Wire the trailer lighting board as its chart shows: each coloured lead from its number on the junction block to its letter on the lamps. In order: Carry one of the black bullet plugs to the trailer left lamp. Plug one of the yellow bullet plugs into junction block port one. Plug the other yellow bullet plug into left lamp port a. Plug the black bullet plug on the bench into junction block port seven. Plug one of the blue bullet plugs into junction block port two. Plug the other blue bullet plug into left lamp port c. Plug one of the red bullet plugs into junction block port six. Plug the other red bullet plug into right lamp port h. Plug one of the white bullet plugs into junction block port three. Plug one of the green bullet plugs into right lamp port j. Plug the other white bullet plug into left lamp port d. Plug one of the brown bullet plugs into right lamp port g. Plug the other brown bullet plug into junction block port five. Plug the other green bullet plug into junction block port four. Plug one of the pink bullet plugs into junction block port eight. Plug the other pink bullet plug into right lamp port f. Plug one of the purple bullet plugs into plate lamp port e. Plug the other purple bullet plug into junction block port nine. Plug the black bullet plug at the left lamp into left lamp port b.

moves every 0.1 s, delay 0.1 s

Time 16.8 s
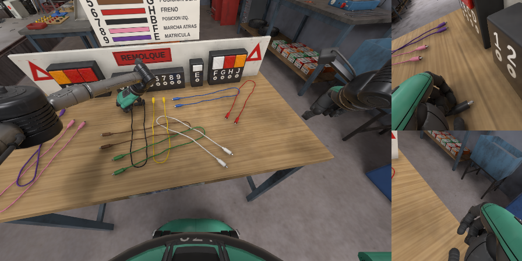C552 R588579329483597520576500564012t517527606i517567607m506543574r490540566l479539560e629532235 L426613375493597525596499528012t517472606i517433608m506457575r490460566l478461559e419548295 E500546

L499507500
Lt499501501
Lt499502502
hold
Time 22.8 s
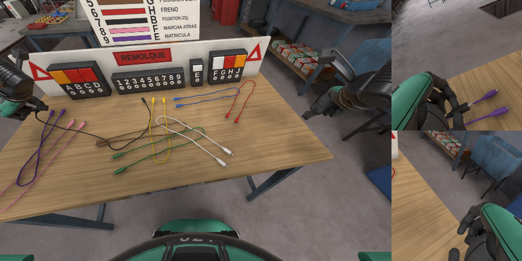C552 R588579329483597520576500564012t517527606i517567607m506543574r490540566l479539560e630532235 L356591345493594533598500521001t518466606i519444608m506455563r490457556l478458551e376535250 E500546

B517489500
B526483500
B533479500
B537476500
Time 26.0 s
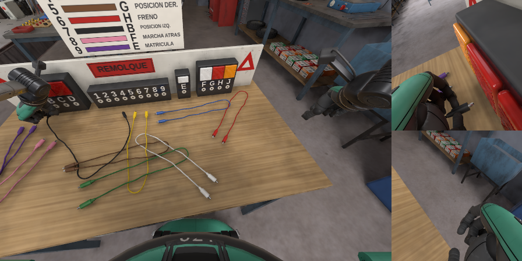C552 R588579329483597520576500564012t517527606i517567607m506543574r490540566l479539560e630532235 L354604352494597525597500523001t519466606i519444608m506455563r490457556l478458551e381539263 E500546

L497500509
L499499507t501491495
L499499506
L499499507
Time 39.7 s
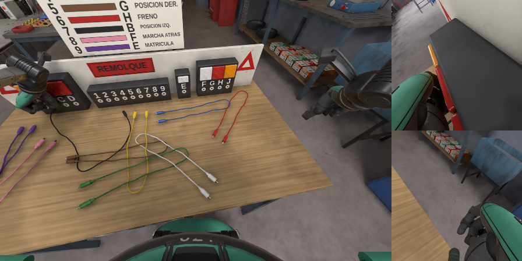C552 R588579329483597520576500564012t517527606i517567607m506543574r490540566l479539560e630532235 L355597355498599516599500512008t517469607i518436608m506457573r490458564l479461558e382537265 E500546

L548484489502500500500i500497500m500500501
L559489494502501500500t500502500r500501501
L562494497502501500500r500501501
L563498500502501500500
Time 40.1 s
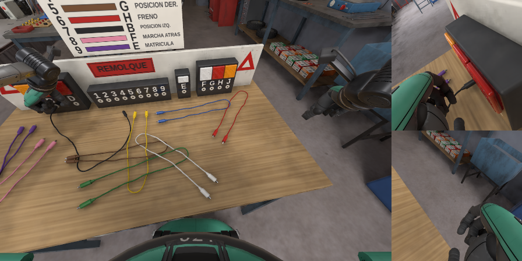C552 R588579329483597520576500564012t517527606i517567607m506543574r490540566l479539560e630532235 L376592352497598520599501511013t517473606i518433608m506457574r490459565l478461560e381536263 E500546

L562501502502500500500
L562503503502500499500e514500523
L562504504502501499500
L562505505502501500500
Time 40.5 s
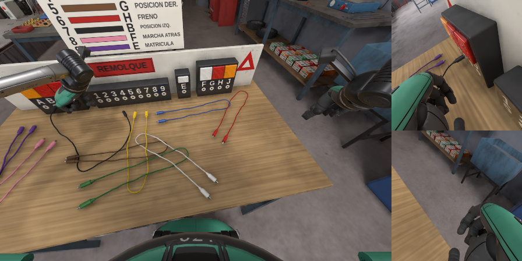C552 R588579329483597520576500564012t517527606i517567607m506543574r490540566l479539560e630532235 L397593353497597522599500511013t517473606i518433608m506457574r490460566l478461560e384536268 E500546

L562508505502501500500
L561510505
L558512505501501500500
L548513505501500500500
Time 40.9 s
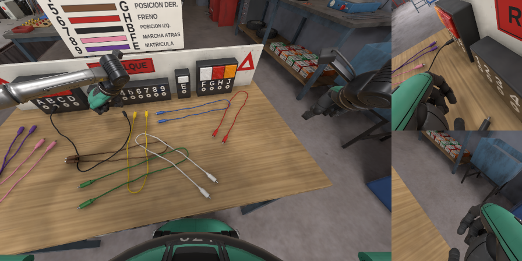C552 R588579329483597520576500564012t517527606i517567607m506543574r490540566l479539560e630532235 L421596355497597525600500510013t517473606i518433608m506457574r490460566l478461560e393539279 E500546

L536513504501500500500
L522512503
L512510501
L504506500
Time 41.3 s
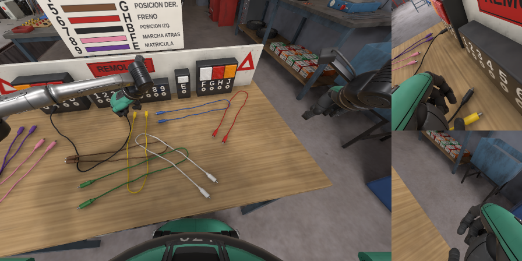C552 R588579329483597520576500564012t517527606i517567607m506543574r490540566l479539560e629532235 L434601356497597525600501510013t517473606i518433608m506457574r490460566l478461560e402542287 E500546

hold
hold
hold
L500512502
L500524503
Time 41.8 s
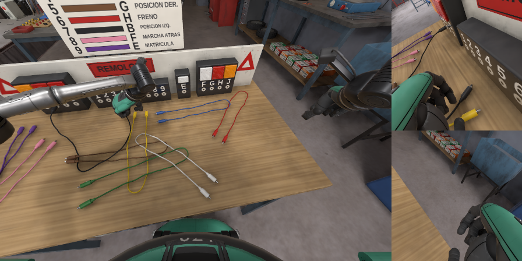C552 R588579329483597520576500564012t517527606i517567607m506543574r490540566l479539560e630532235 L435602356497597526600500510013t517473606i518433608m506457574r490460566l478461560e403543287 E500546

L500527503
L499520502
L500512501
L500508500
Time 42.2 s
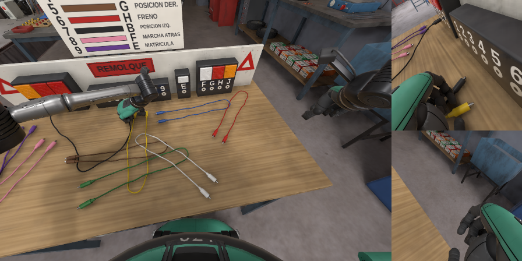C552 R588579329483597520576500564012t517527606i517567607m506543574r490540566l479539560e630532235 L435612358497597525600500510013t517473606i518433608m506457574r490460566l478461560e405546288 E500546

hold
hold
hold
Li499500500
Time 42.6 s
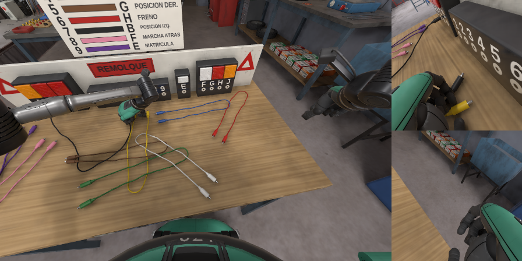C552 R588579329483597520576500564012t517527606i517567607m506543574r490540566l479539560e629532235 L435613358497597526600500510013t517473606i518433608m506457574r490460566l478461560e405547288 E500546

Lt500497500i500503500
Lt500495500i500505500
L499500500
Li500505500
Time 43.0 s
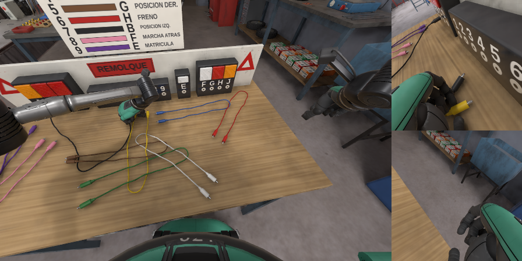C552 R588579329483597520576500564012t517527606i517567607m506543574r490540566l479539560e629532235 L435613358497597526600500510008t517470606i518437607m506457574r490460566l478461560e405547288 E500546

Li500505500
Lt500499500
Lt500498500i500505500
L500498499t500497500i500505500
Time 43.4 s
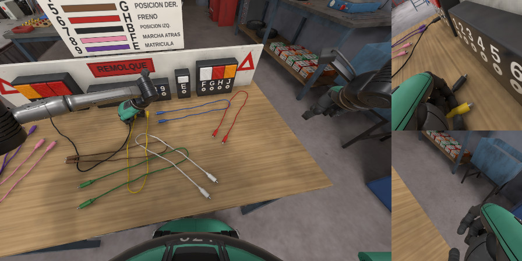C552 R588579329483597520576500564012t517527606i517567607m506543574r490540566l479539560e630532235 L435613358497597525600500510003t517467606i518442608m506457574r490460566l478461560e405547288 E500546

L501495499t501500500i500501500
L501491499t501493496i501507496m500500499r500500499l501500499
L500488498t502484490i503514490m500500497r500500497l501500497
L500484497t502479486i504518486
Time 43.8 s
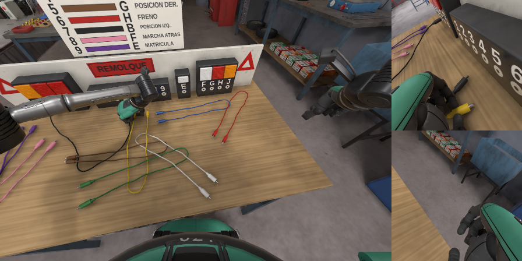C552 R588579329483597520576500564012t517527606i517567607m506543574r490540566l479539560e630532235 L435610357497597525600500510000t518466606i519444608m506457573r490460565l479461559e404546288 E500546

L500480497t502480488m500500497r500500497
L500477497t502479488i504520486m500500497r500500497l500500498
L500478498t502481489i504519487m500500497l500500498
L501486499t501486492i503515490m500500497r500500497l501499498
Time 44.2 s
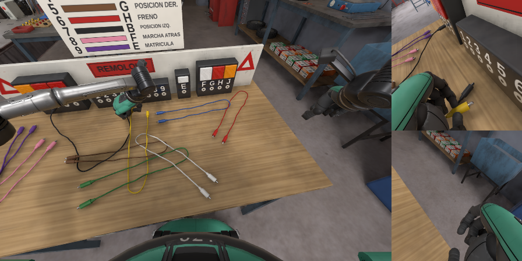C552 R588579329483597520576500564012t517527606i517567607m506543574r490540566l479539560e630532235 L435603356497597526600500509000t518464606i519443608m506457569r491460561l479461556e403543287 E500546

Lt501490495i502512493m500500497r500500497l501499498
Lt501491496i502510494m500500497l500499498
L500500500m500500497r499499497l500500498
Lm500500497l500500498
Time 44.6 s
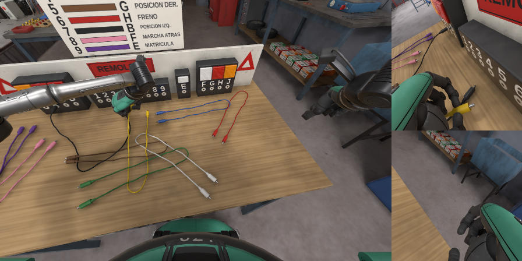C552 R588579329483597520576500564012t517527606i517567607m506543574r490540566l479539560e630532235 L435600356497597525600500509000t518465606i519444608m506457565r490460558l479460553e403542287 E500546

hold
hold
Lm500498499r500498499l500499499
L498494499
L496484499501499500500e495490498
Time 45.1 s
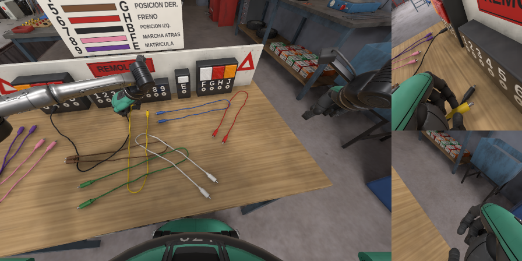C552 R588579329483597520576500564012t517527606i517567607m506543574r490540566l479539560e630532235 L435600356497597525600500509000t518465606i518444608m506456563r490459556l479459552e403542287 E500546

L486476497502498500500e489481494
L471473495503497500500e480479486
L457478492503496500500
L450489491503495500500
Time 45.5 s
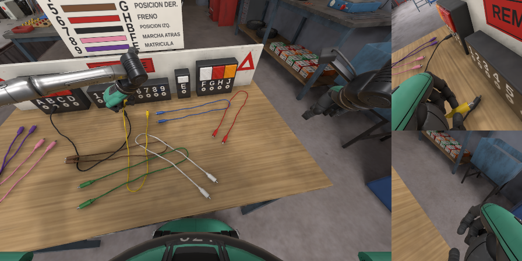C552 R588579329483597520576500565012t517527606i517567607m506543574r490540566l479539560e629532235 L430592355497596528599500512001t518465606i518444608m506455563r490457556l478459551e398536284 E500546

L448501492503495501500
L448511495503495501500
L455518498503497501500
L467520501502498501500
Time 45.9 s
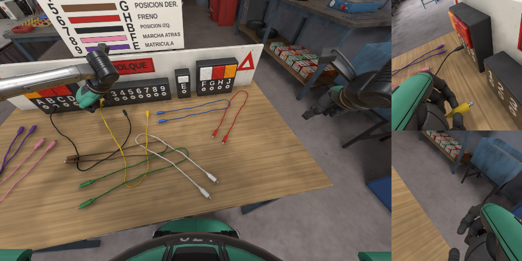C552 R588579329483597520576500564012t517527606i517567607m506543574r490540566l479539560e630532235 L410591352494595532598500518001t518465606i518444608m506455563r490457556l478459551e388535274 E500546

L480518503t501490495i503512493
L490514504t501487493i503514491
L496509503
hold
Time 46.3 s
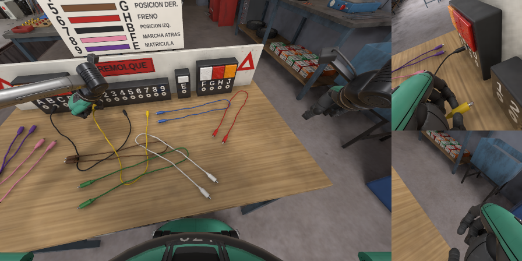C552 R588579329483597520576500564012t517527606i517567607m506543574r490540566l479539560e630532235 L400598353493594533598500520001t518465606i518444608m506455563r490457556l478459551e386537271 E500546

hold
hold
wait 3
L501499501
hold
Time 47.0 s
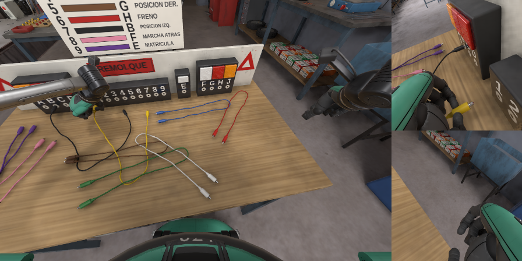C552 R588579329483597520576500564012t517527606i517567607m506543574r490540566l479539560e630532235 L400600354493594533598500520001t518465606i519444608m506455563r490457556l478459551e386537271 E500546

hold
hold
L498503505496500499500
L496506512492501498500
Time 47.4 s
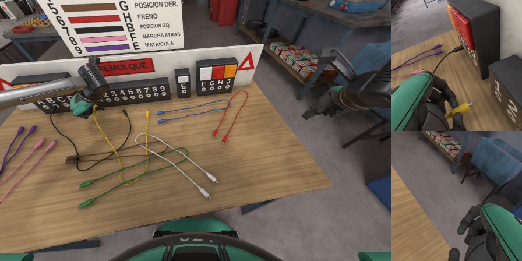C552 R588579329483597520576500564012t517527606i517567607m506543574r490540566l479539560e630532235 L400599354493594533598500520001t518465606i519444608m506455563r490457556l478459551e387538272 E500546

L495508517490501497500
L495507518490502498500
L496505515492501499500
L497503512494501499500i503515490
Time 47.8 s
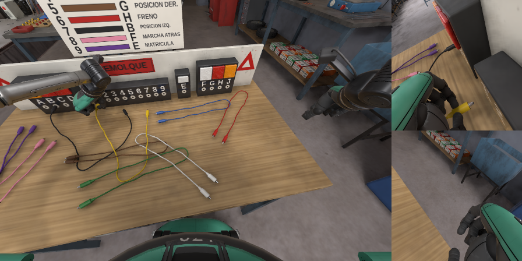C552 R588579329483597520576500564012t517527606i517567607m506543574r490540566l479539560e630532235 L398603360497598520598500518001t518465606i519444608m506455563r490457556l478459551e392538279 E500546

L498502508
L498501507
L499500506
L498499506
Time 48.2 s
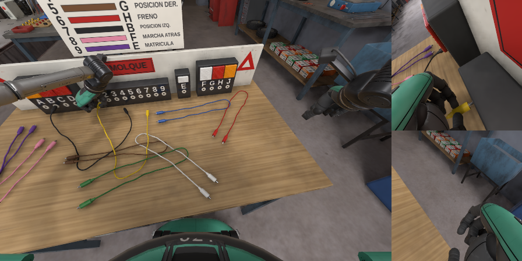C552 R588579329483597520576500564012t517527606i517567607m506543574r490540566l479539560e630532235 L397604363498599516598500518001t518465606i519444608m506455563r490457556l478459551e395539281 E500546

L499499506
L499499507
Lt501486493i503516489
Lt502484491i504517487
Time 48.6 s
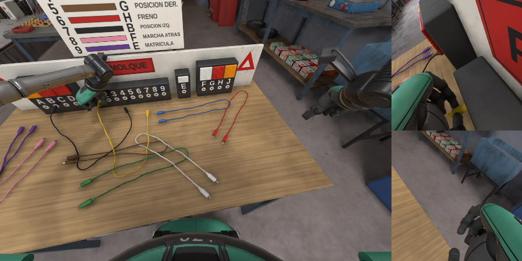C552 R588579329483597520576500564012t517527606i517567607m506543574r490540566l479539560e629532235 L397603365497599516598500518001t517465606i519444608m506455563r490457556l478459551e396539283 E500546

Lt502482489i504519485
Lt503480488i505521484
hold
hold
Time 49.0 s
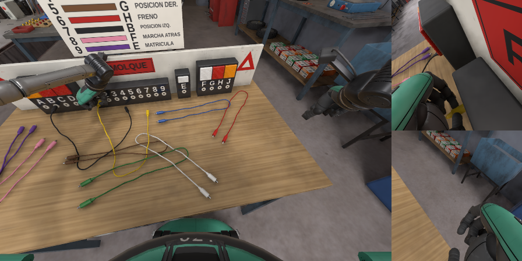C552 R588579329483597520576500564012t517527606i517567607m506543574r490540566l479539560e630532235 L397603366497599517598500518001t517465606i519444608m506455563r490457556l478459551e396539283 E500546

Li505521483
L499500503
L499500505
L499500507
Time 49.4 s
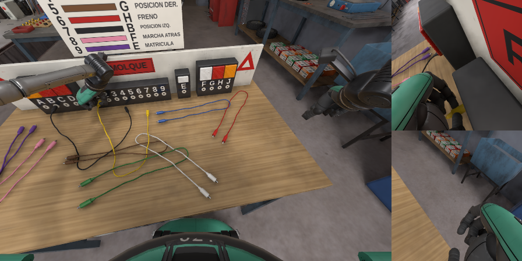C552 R588579329483596520576500564012t517527606i517567607m506543574r490540566l479539560e629532235 L397603366497599517598500518001t517465606i519444608m506455563r490457556l478459551e397539283 E500546

L500500509
L501500509
L501500508
L500499506
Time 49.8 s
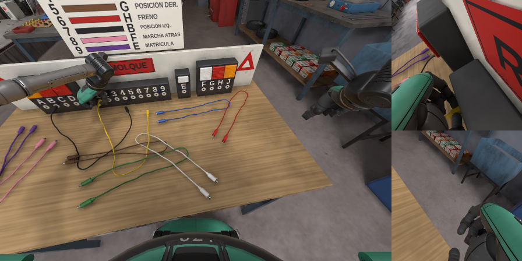C552 R588578329483596520576500564012t517527606i517567607m506543574r490540566l479539560e630532235 L397603367497599517598500518000t516464606i519444608m506455563r490457556l478459551e398539284 E500546

L498499506
L497499507
L497499507
Lt505479487i505520485
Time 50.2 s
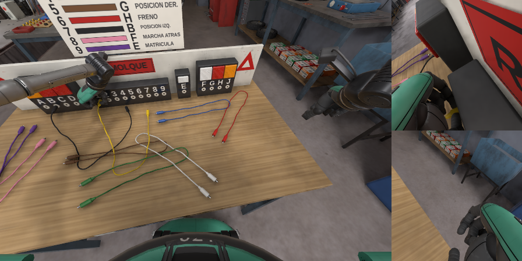C552 R588578329483596520576500564012t517527606i517567607m506543574r490540566l479539560e629532235 L396604368497599517598500518000t515465606i518444608m506455563r490457556l478459551e398539285 E500546

L498499508
L499499508
hold
hold
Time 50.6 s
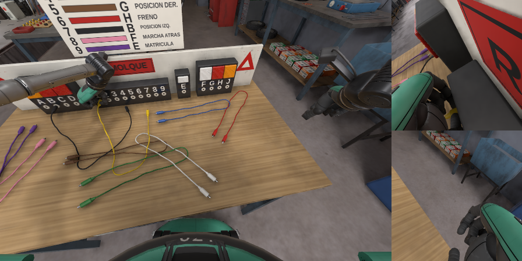C552 R588578329483596520576500564012t517527606i517567607m506543574r490540566l479539560e629532235 L396604368497599517598500518000t514464606i518444608m506455563r490457556l478459551e398540285 E500546

hold
hold
hold
hold
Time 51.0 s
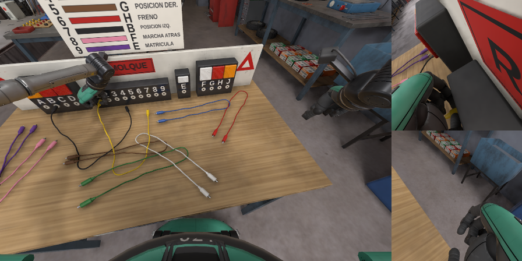C552 R588578329483596520576500564012t517527606i517567607m506543574r490540566l479539560e629532235 L396604368497599517598500518000t514464606i518444608m506455563r490457556l478459551e398540285 E500546

hold
hold
hold
hold
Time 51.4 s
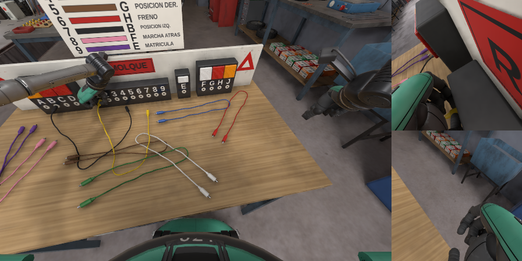C552 R588578329483596520576500564012t517527606i517567607m506543574r490540566l479539560e629532235 L396604368497599517598500518000t514464606i518444608m506455563r490457556l478459551e398540285 E500546

L500499503
L501499500t504484490i503516489
L501499499t501494497i501506497
Lt499501500i499500500
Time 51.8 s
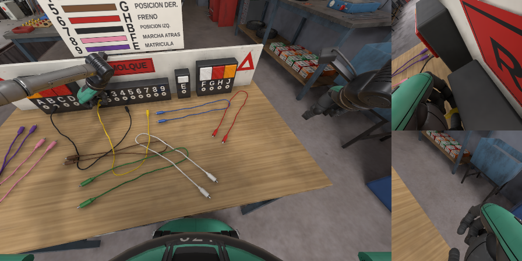C552 R588579329483596520576500564012t517527606i517567607m506543574r490540566l479539560e630532235 L396604368497598517598500518000t515464606i519443608m506455563r490457556l478459551e398539284 E500546

Lt499502500i499499500
Lt500502500i500498500
Lt500503500i500498500
Lt500504500i500496499
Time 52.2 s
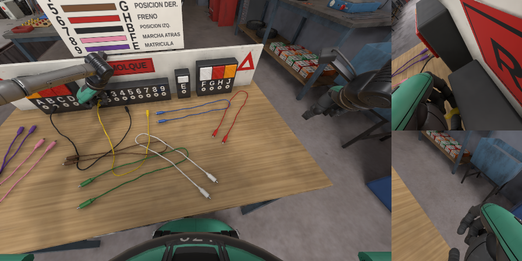C552 R588579329483597520576500564012t517527606i517567607m506543574r490540566l479539560e630532235 L396603367497599517598500518003t515466606i518441609m506455563r490457556l478459551e397539284 E500546

Lt500502500
Li499497499m500500501r500500501l500500501
Lt501499500m500501505r500500503l500500503
Lt502500500i500499500m500502507r500501504l500501503
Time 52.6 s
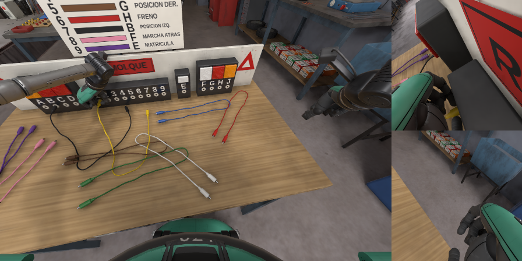C552 R588579329483597520576500564012t517527606i517567607m506543574r490540566l479539560e630532235 L397603367497599517598500518008t515469606i518437608m506455563r490457556l478459551e397539284 E500546

L500498499m500502508r500502507l501502505
L500496498t502500500m500500506r500501504l500501503
L500490496m500500504r500499504l500500503
L501485493m500500503r500500502l500500502
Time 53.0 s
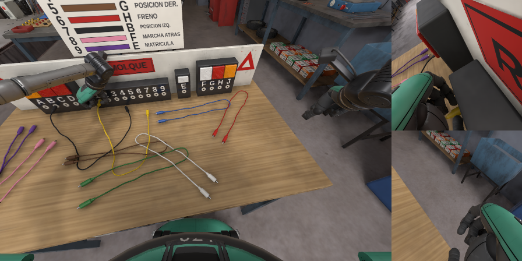C552 R588579329483597520576500564012t517527606i517567607m506543574r490540566l479539560e630532235 L397603367497599517598500518008t517469606i518437608m506457571r490459562l478460556e397539283 E500546

L505481489r500501503
L512480486501499500500t500503501i499497500
L528481485t500504501l501500501
L543484485502499501500
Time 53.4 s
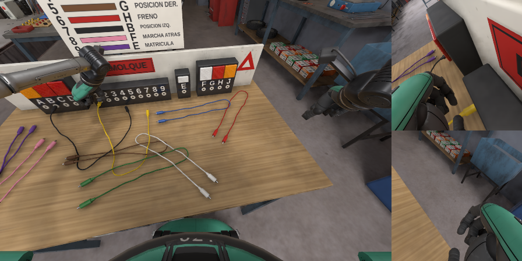C552 R588579329483597520576500564012t517527606i517567607m506543574r490540566l479539560e630532235 L400595362497598518598499518009t517470606i517435608m506457574r490460566l478460558e394536280 E500546

L553490489503499501500t500502500
L557496493503499501500l500501501
L558502497503499500500e524500520
L558506499503499500500e529493523
